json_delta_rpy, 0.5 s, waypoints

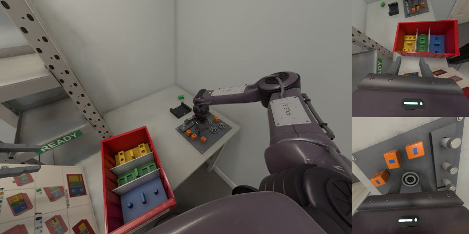R 510 -376 16, 1 -9 -100, 100 3 0, 46. L 423 259 336, 22 -60 -77, -97 -7 -23, 50. Base. Head -24 45. Camera 130 -33 645, 64 -29 -71, -41 -91 0

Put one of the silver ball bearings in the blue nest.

{"right": {"position": {"x": -8.5, "y": 38.7, "z": 92.1}, "grip": 0.33}, "left": {"position": {"x": -0.4, "y": -0.4, "z": 0.2}}, "base": {"forward": -0.1, "left": -0.1, "turn_left": 0.0}, "head": {"pan": 0.1, "tilt": 0.0}}
